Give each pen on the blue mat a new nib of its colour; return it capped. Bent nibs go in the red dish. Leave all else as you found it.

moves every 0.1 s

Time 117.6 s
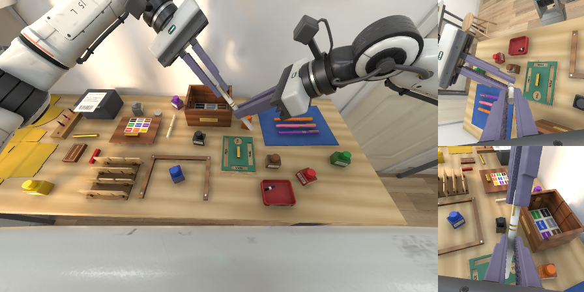C556 R511570327436571530543500590013e621535275 L502558332564571470423562482013e411537301 E500556

L500500500513515494500
hold
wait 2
L500500499501501500516
R500500500499499500500
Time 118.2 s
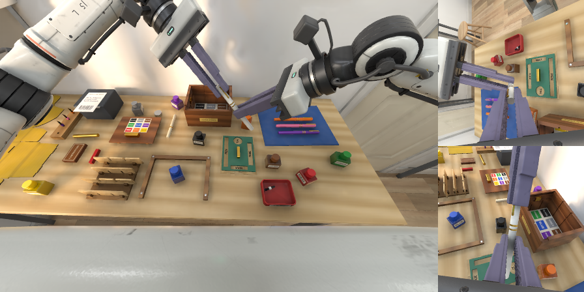C556 R511570327436571530543500590012e621535275 L502558332564571470424565492013e411538301 E500556

hold
hold
hold
hold
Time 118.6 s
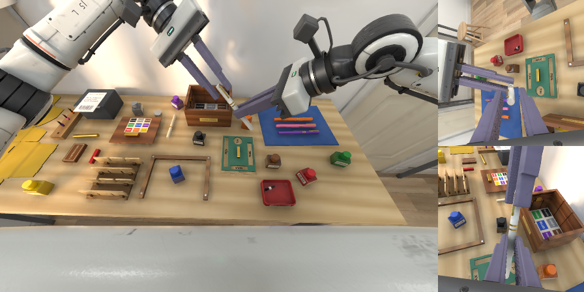C556 R511570327436571529542501591012e621535275 L502558332564571470424565492029e411538301 E500556

L498497501
R500500500501500500500 L494492503
L488487506
L483482508
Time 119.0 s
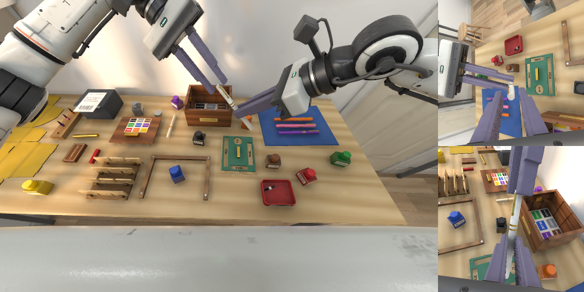C556 R511570327436571530542500591012e621535275 L498553333564571470424565493029e411536301 E500556

R502501501498503500500 L483481508
R506503505495507500500 L487484506499499500500
R513506510490513500500 L492490504
R520509514485520500500 L496496502500500500500
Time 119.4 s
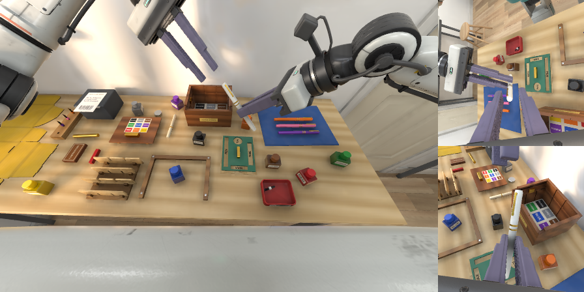C556 R515572330440574531555510583012e621535275 L493547336564571470424565491029e411532301 E500556

R526512519481526500500
R531514522478531500500
R533515523476534500500
R533515522475535500500
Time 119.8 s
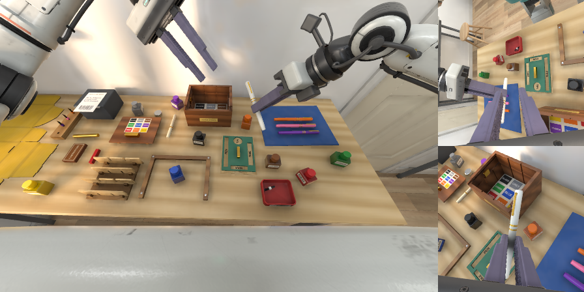C556 R529578340454584528585532541012e620534276 L493547336564571470424565492029e410532301 E500556

R532515521475535500500
R533515522476534500500
R533514522478535500500
R533514522482538498500
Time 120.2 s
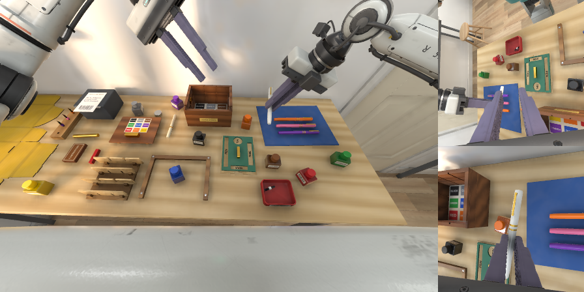C556 R541584348465592518592538488012e616533281 L493548336564571470424565492029e410532301 E500556

R533515523486539495500e490492510 Le500500501
R533514523488540494500
R534514523489540494500
R534514523489541494500
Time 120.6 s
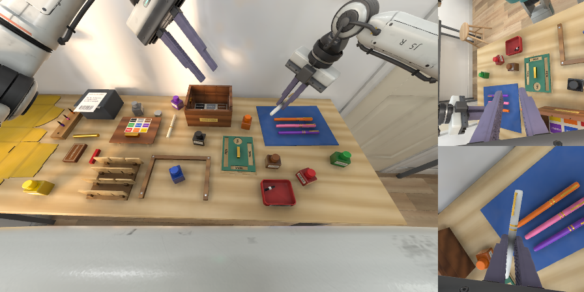C556 R558591359484598514563521426012e611531286 L493548336564571470424565492029e410532301 E500556

R533514523489541494500
R533514522489540493500
R530518519491536494500
R524525515493529495500
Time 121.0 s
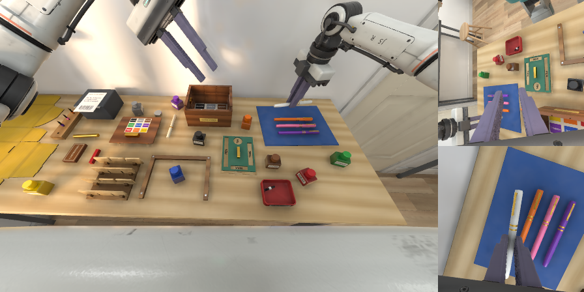C556 R570597367497600504519505402012e600531294 L493548336564571470424565492029e411532301 E500556

R516531509495519496500
R506531504498508498500
R501524501
R500515500
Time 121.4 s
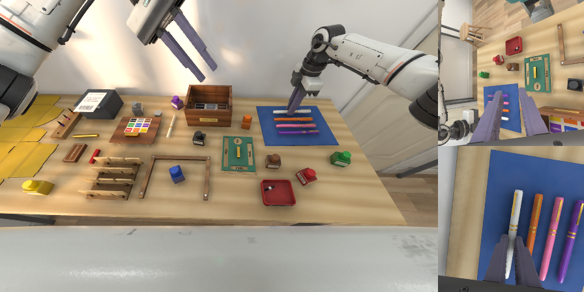C556 R574610369500600500502500400012e594536297 L493548336564571470424565492029e410532301 E500556

R500508500
hold
hold
hold
R500500501500500500513
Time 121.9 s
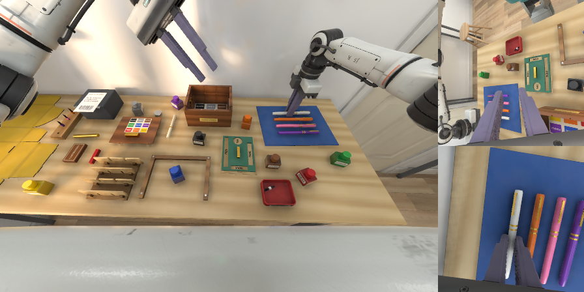C556 R574611369500600500502500400012e594537297 L493548336564571470424565492029e410532301 E500556

hold
R499500500
hold
hold
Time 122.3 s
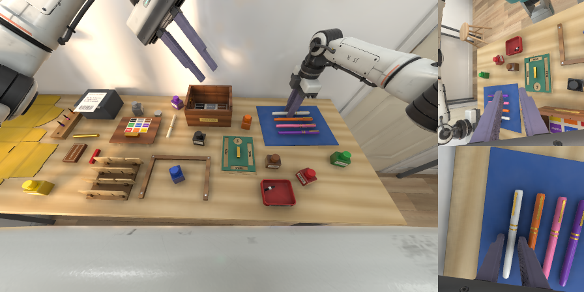C556 R574611370500600500502500400025e594537298 L493548336564571470424565492029e410532301 E500556

hold
R500495500
R500486500
R500473500
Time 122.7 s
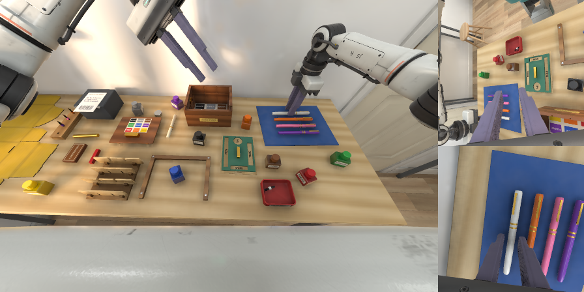C556 R574607370500600500502500400025e594536297 L493548336564571470424565492029e410532301 E500556

R500461499
R500454497
R500452491
R500459479
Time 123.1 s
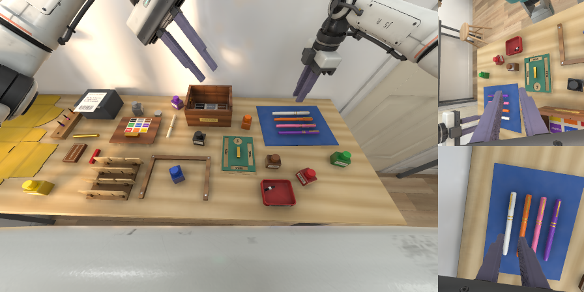C556 R574587367500600501502501400025e597528296 L493548336564571470424565492029e411532301 E500556

R500472464
R501488454e537493472
R501503450 Le498497499
R500519458
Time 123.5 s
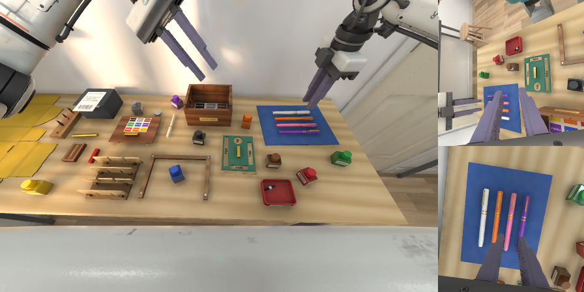C556 R574583348501600501502501400025e612524285 L493547336564571470424565492029e410532301 E500556

R499536474
R500542488
R500534496
R500521499
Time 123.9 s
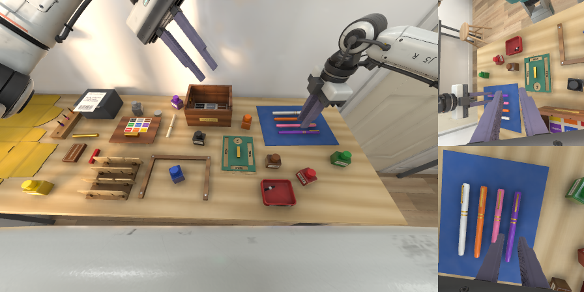C556 R574597343501600500502500400025e616530281 L493547336564571470424565492029e410531301 E500556

R500509499
R500502500
hold
hold
R500507500
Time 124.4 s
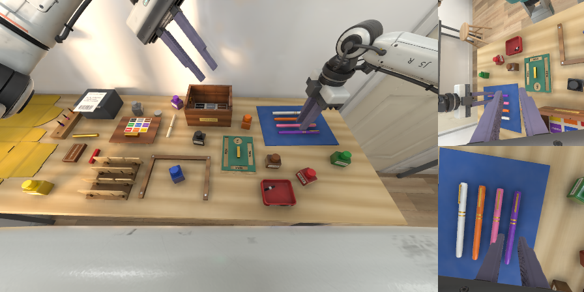C556 R574600343500600500502500400025e616531281 L493547336564571470424565492029e410531301 E500556

R501515500
R501520500
R500520500
R500518499
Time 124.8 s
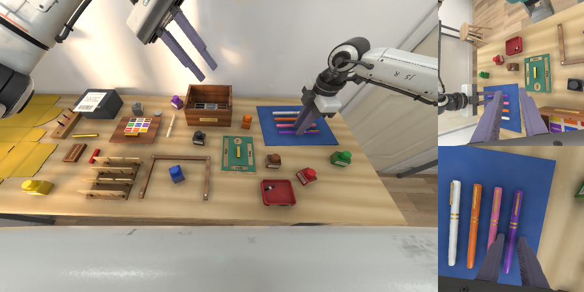C556 R574608343500600500502500400025e616534281 L493547336564571470424565492029e410531301 E500556

R500515500
R500509500
R500503500
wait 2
R500500500500500500475
hold
